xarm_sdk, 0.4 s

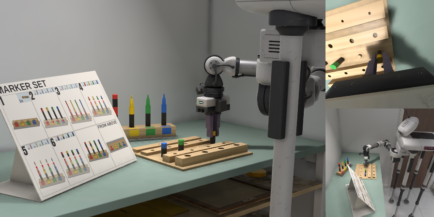R 596 -119 53, -1 0 -100, -1 -100 0, 17. Base. Camera -597 1136 429, 74 -65 -17, -66 -76 1
arm.set_servo_cartesian([596.2, -119.3, 53.5, -179.7, 0.4, -0.3])
arm.set_gripper_position(132)
base.move(0.0, 0.0, 0.0)

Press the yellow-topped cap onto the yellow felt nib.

arm.set_servo_cartesian([636.0, -103.4, 106.0, -179.7, 0.5, -0.3])
arm.set_gripper_position(1)
